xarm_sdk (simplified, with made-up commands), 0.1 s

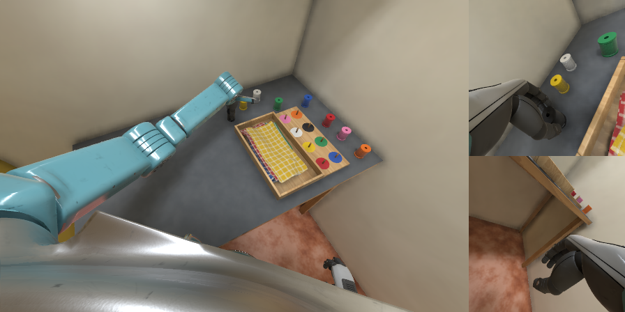R 201 -268 663, 10 0 -100, 100 0 10, 34, tips 15 22 125, 21 71 125, 4 71 126. L 657 182 821, 0 0 -100, -94 -34 0, 39, tips 15 -20 124, 21 -73 125, 4 -73 125. Base. Camera 128 19 1365, 51 15 -85, 27 -96 0
right.set_servo_cartesian([200.6, -268.2, 662.6, 174.4, 0.2, 89.8])
right.set_gripper_position(305)
right.move_thumb(15.2, 22.0, 124.6)
right.move_index(21.3, 71.4, 125.3)
right.move_middle(4.1, 71.4, 125.5)
left.set_servo_cartesian([656.9, 181.6, 821.2, -179.9, 0.0, -70.0])
left.set_gripper_position(343)
left.move_thumb(15.1, -19.6, 124.5)
left.move_index(21.5, -73.5, 125.4)
left.move_middle(3.9, -73.1, 125.5)
base.move(0.0, 0.0, 0.0)

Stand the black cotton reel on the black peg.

right.set_gripper_position(303)
right.move_thumb(15.6, 22.0, 124.6)
right.move_index(21.2, 71.5, 125.3)
right.move_middle(4.1, 71.5, 125.5)
left.set_gripper_position(272)
left.move_thumb(15.2, -22.7, 124.4)
left.move_index(21.5, -68.5, 125.4)
left.move_middle(3.9, -68.1, 125.5)
